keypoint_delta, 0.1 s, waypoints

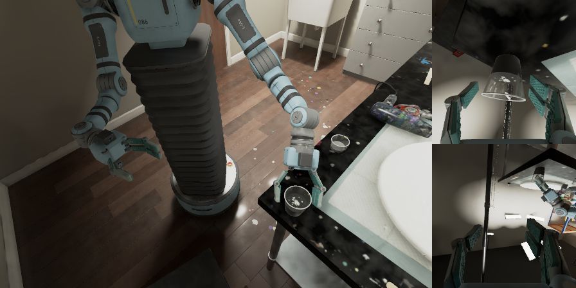R -228 404 324, 86 0 -52, 51 12 85, 85. L 165 581 293, -16 67 -73, 99 13 -11, 95. Camera 637, -8 74 67, 99 11 0

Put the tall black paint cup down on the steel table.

R500500500501499499501500500 L507475529501499498500500498
